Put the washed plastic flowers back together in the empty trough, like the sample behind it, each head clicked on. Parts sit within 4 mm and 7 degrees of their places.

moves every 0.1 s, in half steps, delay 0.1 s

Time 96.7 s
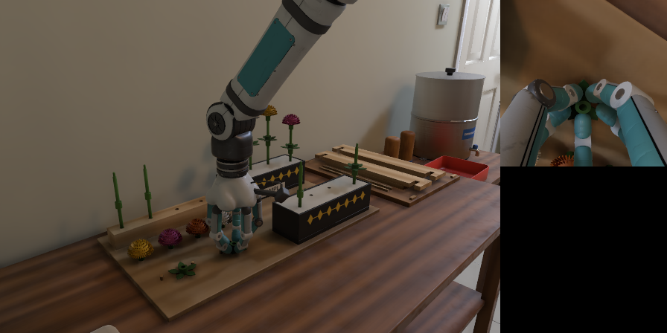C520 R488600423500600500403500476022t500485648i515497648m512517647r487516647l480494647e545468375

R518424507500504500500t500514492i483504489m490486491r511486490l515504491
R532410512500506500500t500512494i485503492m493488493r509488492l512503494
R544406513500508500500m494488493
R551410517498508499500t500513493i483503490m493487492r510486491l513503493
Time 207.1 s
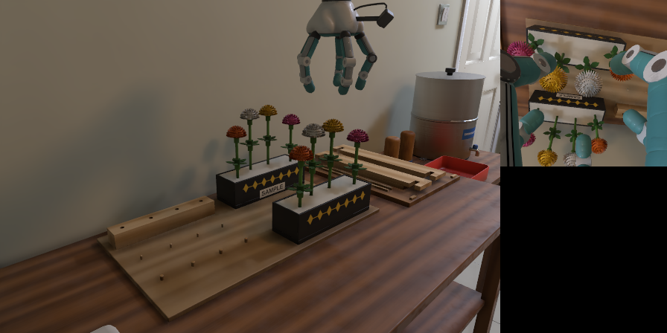C520 R539524446500600500401500514093t500445647i552484647m531544647r468544647l448484647e586431360

R543470474498514499500t500489500i511496500m507509500r493510500l489496500
R526482485498508499500t500490500i510497500m507509500r494509500l490497500
R510494495
hold
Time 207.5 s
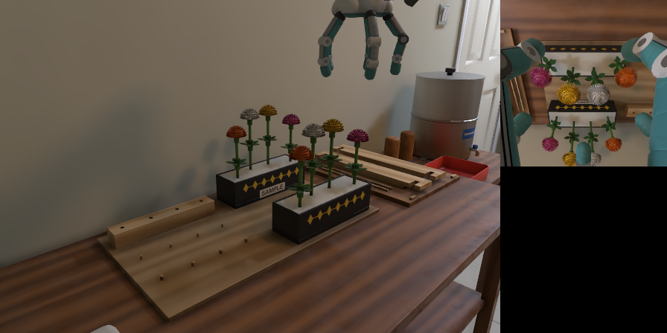C520 R549517441500600500403500526121t500431647i565479647m540555647r460555647l435479647e591427352

hold
hold
hold
hold
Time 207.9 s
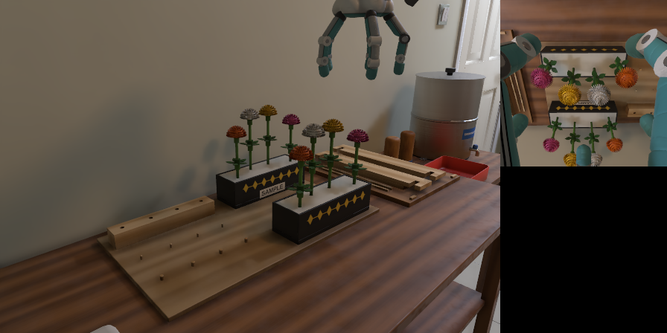C520 R549517441500600500404500526127t500428647i568478647m542558647r458558647l432478647e591427352

hold
hold
hold
hold
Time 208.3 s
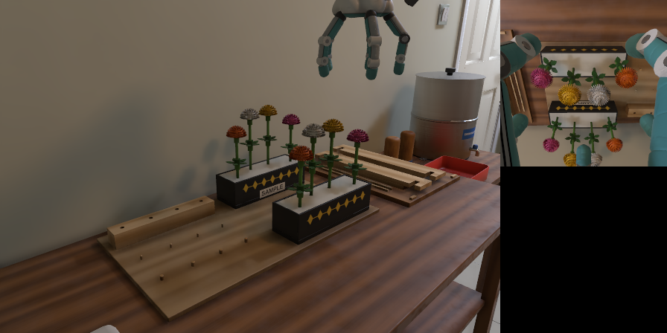C520 R548517441500600500403500526128t500428647i568478647m542558647r458558647l432478647e591427352

hold
hold
hold
hold
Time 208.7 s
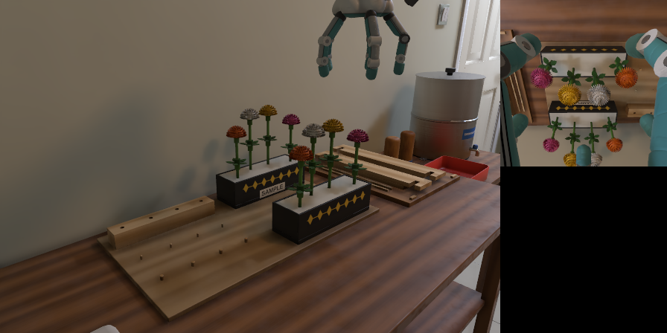C520 R548517441500600500403500526128t500428647i568478647m542558647r458558647l432478647e591427352

done
